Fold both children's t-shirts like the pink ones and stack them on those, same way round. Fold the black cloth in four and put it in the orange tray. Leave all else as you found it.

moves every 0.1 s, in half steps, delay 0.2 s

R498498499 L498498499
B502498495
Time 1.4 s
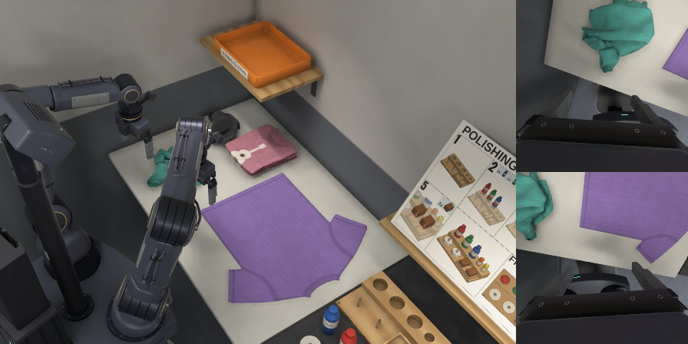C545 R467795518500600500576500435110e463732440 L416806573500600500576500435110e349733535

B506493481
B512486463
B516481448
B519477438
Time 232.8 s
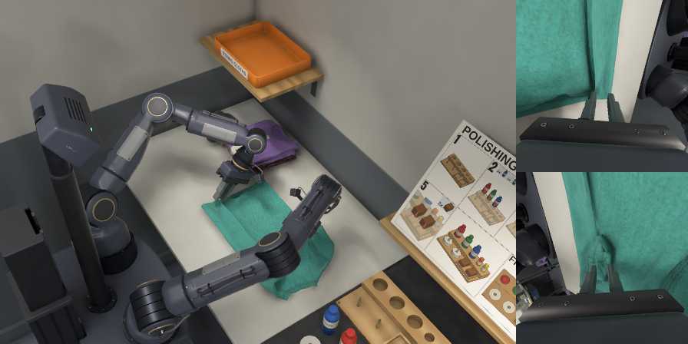C545 R531839501451581468568559544020e521777453 L481839552451581468433441455019e434775582

R520484513503500493500e481484533 L522484514505500493500
R520486515507500488500e487486514 L522488514507500488500
R520490513510500487500 L522490514509500484500
R524492515511500485505 L523490517511500485500
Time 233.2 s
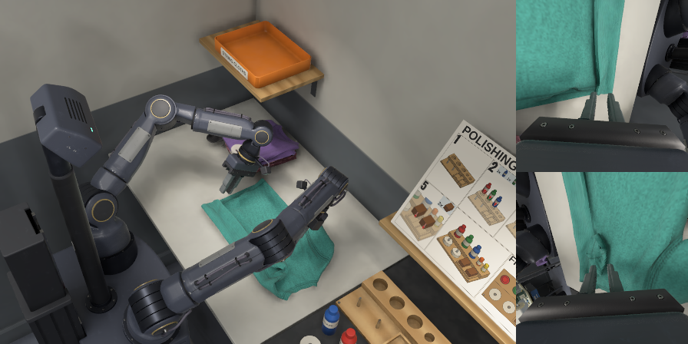C545 R536834504452582469569557545020e517774460 L486835555452582469432443455023e436775580

R524494515509500484500 L525492517511500485500
R524494515509500484500 L527492518509500484504
R524494515511500485500 L528492516508500486500
R526492516511500485503 L530492517510500487500
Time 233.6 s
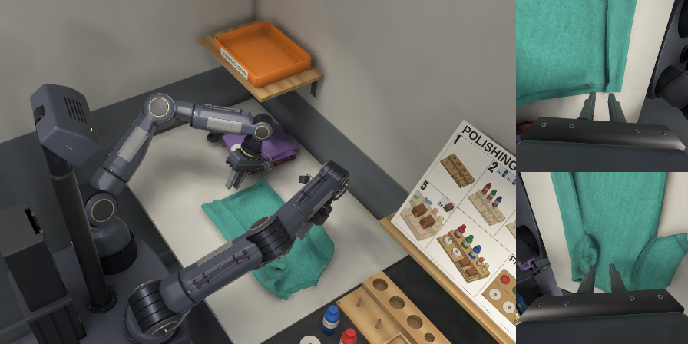C545 R541833508461589474574546549025e516772460 L491833558461589475426454451022e436772579

R525494517509500484500 L530494517511500485500
R527496518509500484500 L531494520509500484503
R527494518511500485500 L532494521509500484500
R530494517510500487503 L532494521511500485500
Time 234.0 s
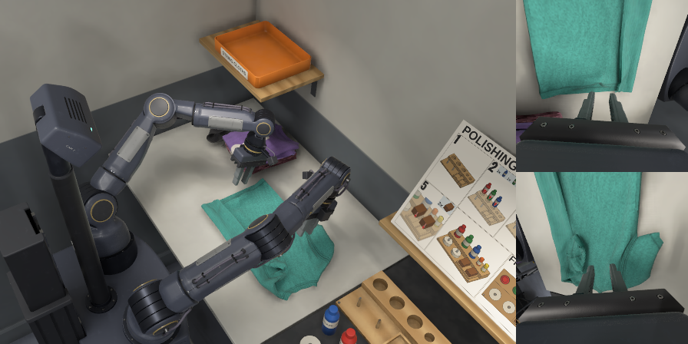C545 R547832511471594481579535551028e515771460 L497832562471594481422465448026e436771577

R529496519509500484500 L532494521511500485500
R531498520509500484500 L536496522511500485503
R531496520511500485500 L536496522509500484500
R531496520510500487503 L538496523509500484500e512512498
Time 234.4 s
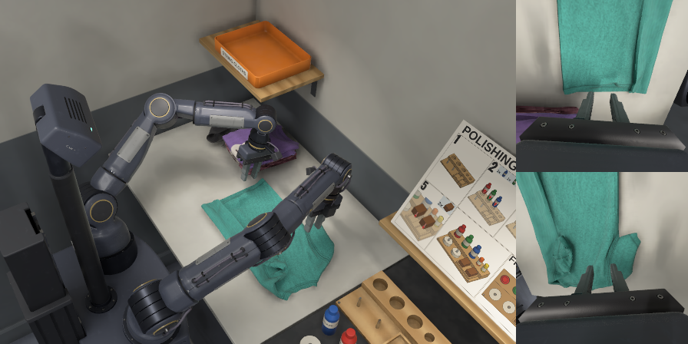C545 R553831515481597488582522553031e515770461 L505831567481597488419478446029e437770576

R532498521509500484500 L539498526511500485500
R531500520508500486500 L535500524510500487500
R521498511507500490500 L522498514
L507498505502500496500
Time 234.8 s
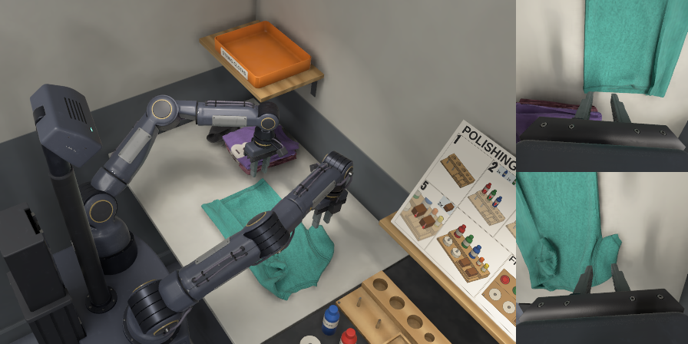C545 R560831520492600494583510555034e515771463 L513831572492600495417490445032e439771575

hold
hold
R498518499 L500516500
R500536500 L504536502
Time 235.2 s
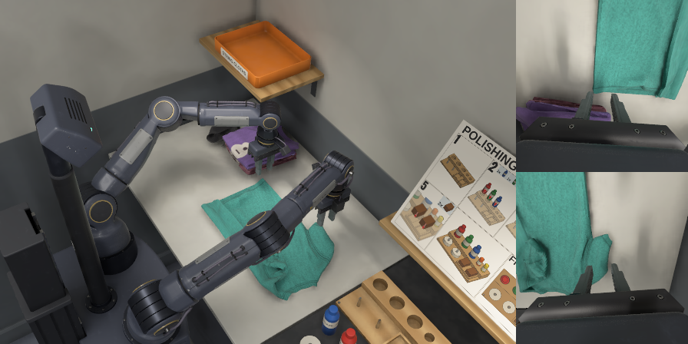C545 R563830522496600497584505555034e515771463 L516830574496600497417495445032e440772575

R503544499 L505544504
R503538499 L506538502
R499536497 L502534501
R498532499 L500532500
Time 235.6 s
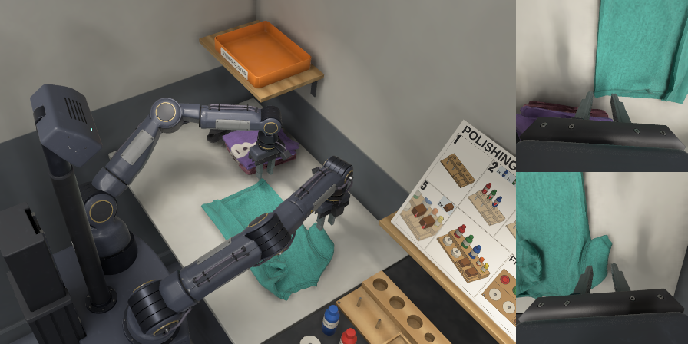C545 R564838522496600497584505555034e516774463 L518838575496600497417495445032e442775576

R498528499 L500530500
R498526499 L500526500
R498522499 L498522499
R498520499 L496522498
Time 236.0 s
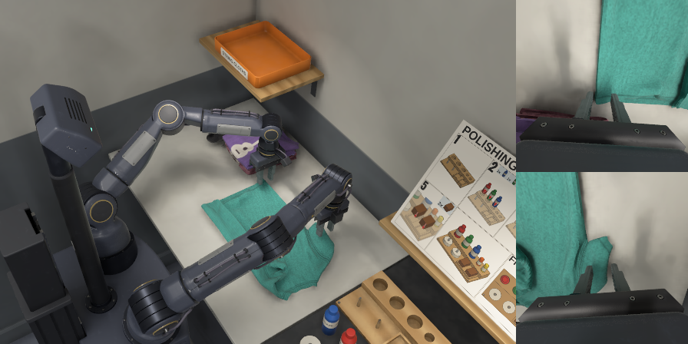C545 R564844522496600497584505555034e517775463 L518844575495600497417495445032e442777576

R498518499 L498520499
R499516497 L498514499
R499510497 L498508499
hold
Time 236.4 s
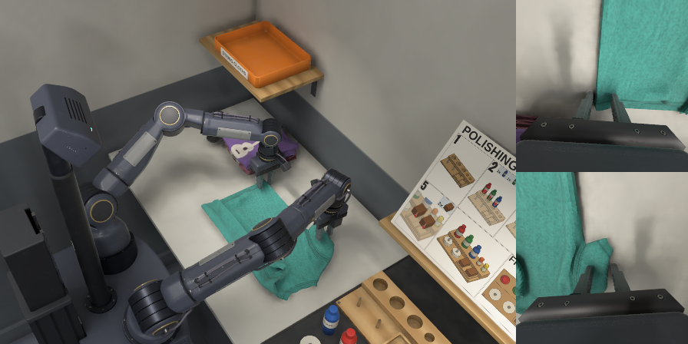C545 R564849522496600497584505555034e518777463 L518849575496600497417495445032e443779577

hold
hold
R496502498500500500495 L496500498500500500496
R495502496500500500489 L494500498500500500490
R493502495 L493500497
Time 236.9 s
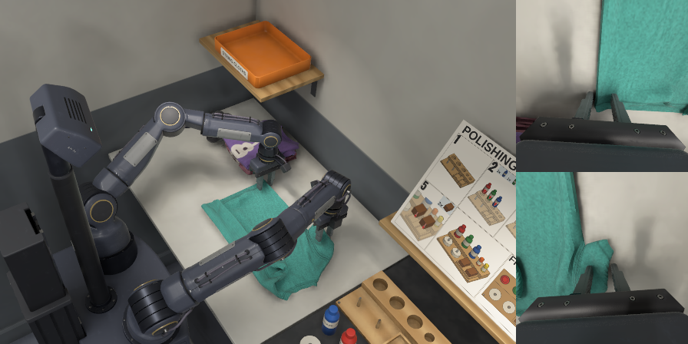C545 R564850522496600497584505555033e518777463 L518850575496600497417495445032e443779577

R493502495500500500484 L493500495500500500484
R493504495 L493500495
R493504495500500500494 L493500495500500500479
R492504494 L493500495
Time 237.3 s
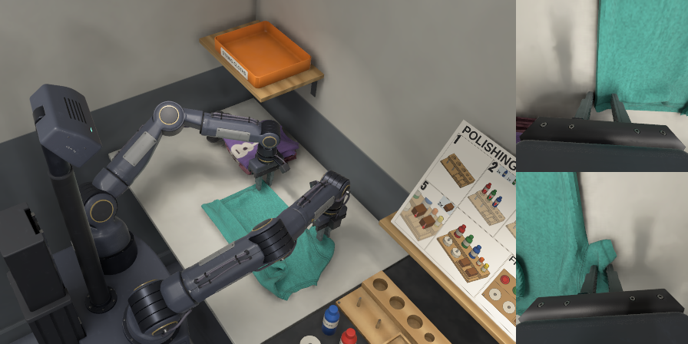C545 R563850521496600497584505555017e518776462 L517850575495600497417495445032e442779578

R493504495500500500496 L493500495500500500481
R492504494 L493500495
R493504495500500500495 L493502497500500500495
R493504495 L493500497
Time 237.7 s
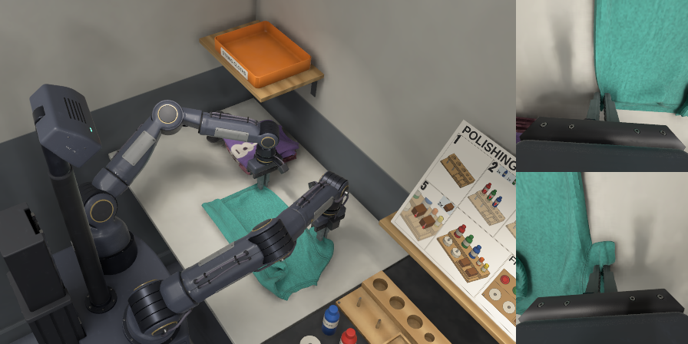C545 R562850520496600497584505555006e518775461 L516850574495600497417494445007e441778578

R493504495 L493500497
hold
hold
hold
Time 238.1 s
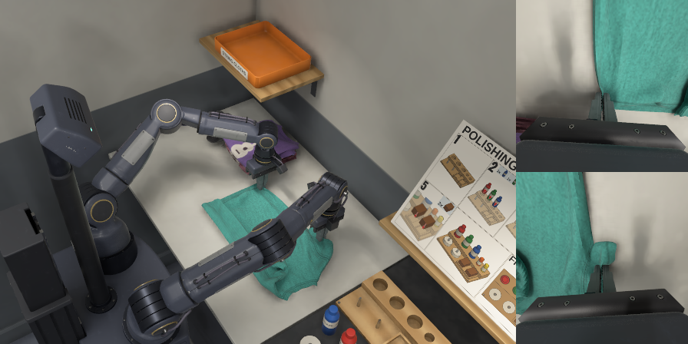C545 R561849520496600498584505555003e518774460 L515850573495600497417494445003e440777578

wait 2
R496498498501500498500 L498498499503500497500
R494490498502500494500 L498494499505500493500e491498507
R493482495506500492500 L496490498506500492500
R493476495506500492500e495478476 L495488496506500492500
R492474494506500492500e493478475 L495486496506500492500
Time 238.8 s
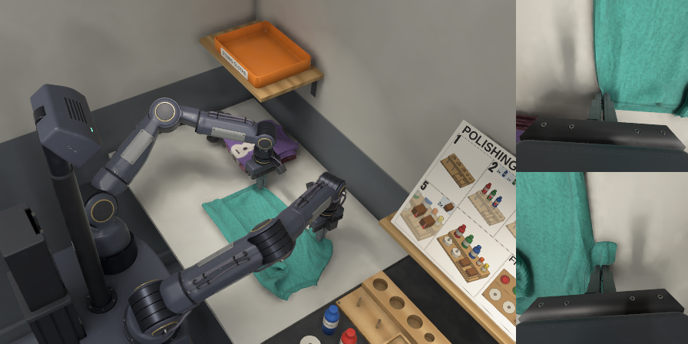C545 R561848520498600499584502555003e517773459 L515849573498600499417498445003e439776579

R488472493507500490500e490472474 L495486496507500490500
R484470491507500488500 L493486495507500488500
R481468488507500488500 L492484494507500488500
R478470486509500489500 L487484494507500488500
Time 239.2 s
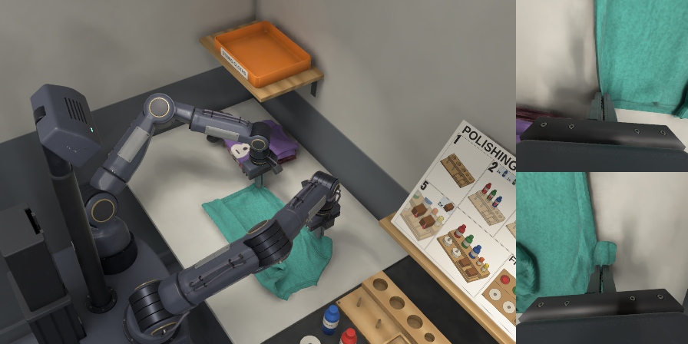C545 R559843518505600503583494555003e515767453 L514847573505600504417506445003e435773579

R474472484509500489500 L486484492507500488500
R469472480508500486500 L486484492508500486500
R467474477508500486500 L485486489510500487500
R465478476508500486500 L482486490510500487500
